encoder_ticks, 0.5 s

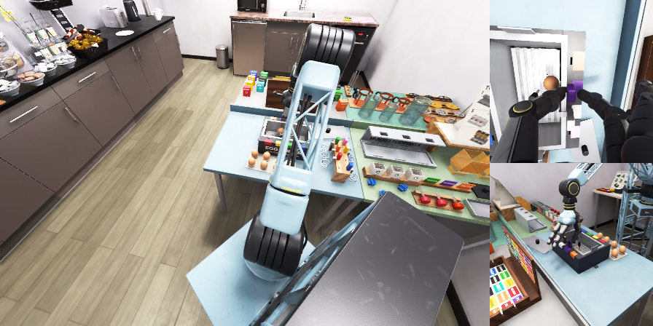R joints 60 44 8 80 3 50 -1, 555 -642 912, 17 -1 -99, 57 -82 10, 21, tips 0 -23 176, 30 116 164, 0 21 178, -30 117 164. Torso joints 437. Camera -2 153 1584, 48 -41 -77, -65 -76 0
2730,2548,2139,2963,2078,2616,2033,21,0,-23,176,30,116,164,0,21,178,-30,117,164,437

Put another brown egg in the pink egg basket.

2736,2524,2147,2966,2082,2642,2018,37,0,-33,176,30,125,157,0,30,178,-30,124,157,437
